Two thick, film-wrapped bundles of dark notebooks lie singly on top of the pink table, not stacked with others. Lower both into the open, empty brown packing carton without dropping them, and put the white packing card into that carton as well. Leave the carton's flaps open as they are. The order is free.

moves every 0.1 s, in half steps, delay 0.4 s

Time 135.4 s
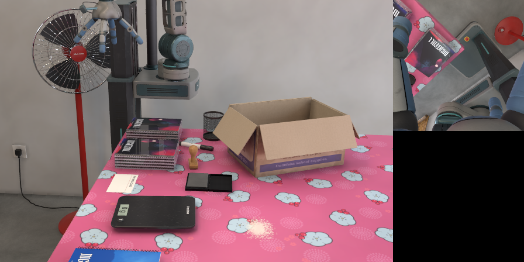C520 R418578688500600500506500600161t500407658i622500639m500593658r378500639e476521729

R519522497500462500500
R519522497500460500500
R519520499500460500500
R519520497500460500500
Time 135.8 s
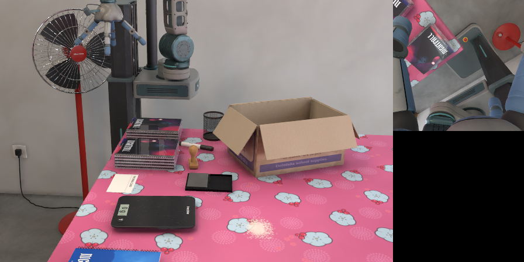C520 R420580688500600500491500600161t500407658i624500638m500593658r376500638e478520730

R519520497500462500500
R519522497500462500500
R519522499500460500500
R519520497500460500500
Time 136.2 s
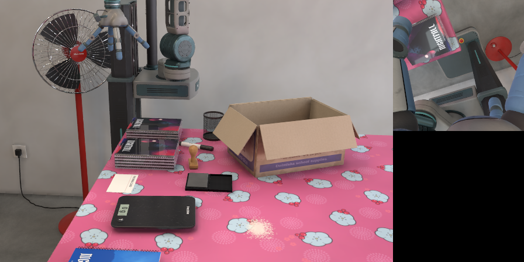C520 R424584687500600500463500593161t500407658i624500638m500593658r376500638e481520732

R521520497500462500500
R519520497500462500500
R519522499500460500500
R519522499500460500500
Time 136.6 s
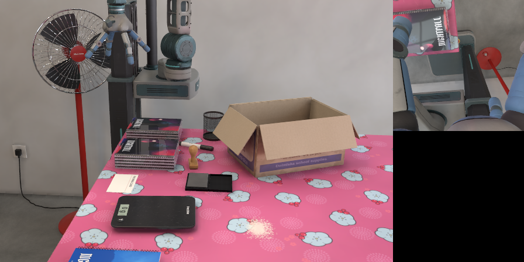C520 R428590687500600500435500576161t500407658i624500638m500593658r376500638e484520733

R519522499500462500500
R519520497500462500500
R519522497500462500500
R519524497500460500500
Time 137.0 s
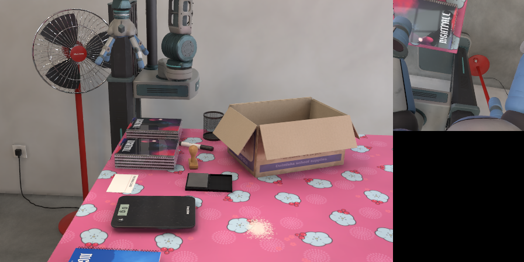C520 R432594686500600500416500555161t500407658i624500638m500593658r376500638e486521735

R519524499500460500500
R517522498498462500500
R517522496498462500500
R517524496500462500500
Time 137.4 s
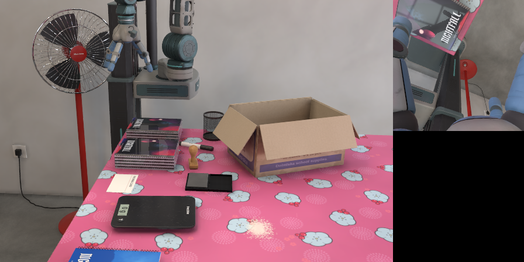C520 R436599686500600500404500529161t500407658i624500638m500593658r376500638e487521736

R519524497500460500500
R519526499500460500500
R517524498500462500500
R517526498500462500500
